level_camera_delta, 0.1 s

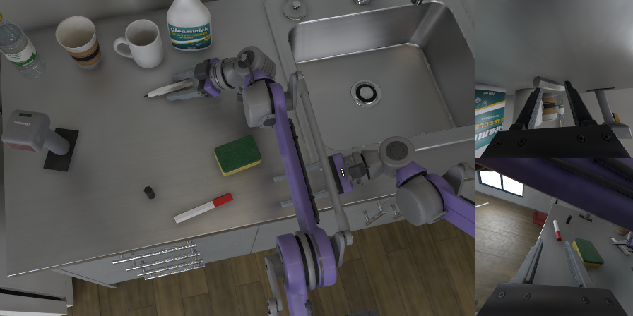R 114 876 261, -94 28 -22, -28 -20 94, 44. L -135 930 540, -79 59 14, -17 0 -99, 45. Camera 945, 2 93 36, 100 -2 0

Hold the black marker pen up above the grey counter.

R500500500 L500500500
